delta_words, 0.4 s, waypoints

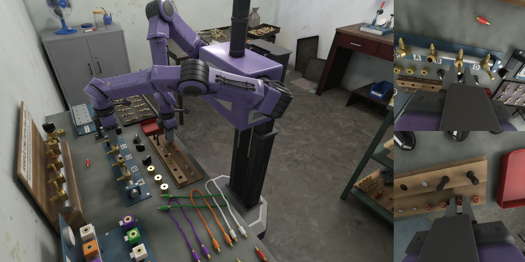R -132 681 837, 0 100 0, -49 1 87, 16. L -334 584 718, 0 100 1, -49 0 87, 22. Base. Camera 1548, -1 61 79, 100 1 0

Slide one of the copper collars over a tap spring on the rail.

R left 34 up 83 near 7 close 16 L right 69 up 41 near 13 cw 8 B500500500
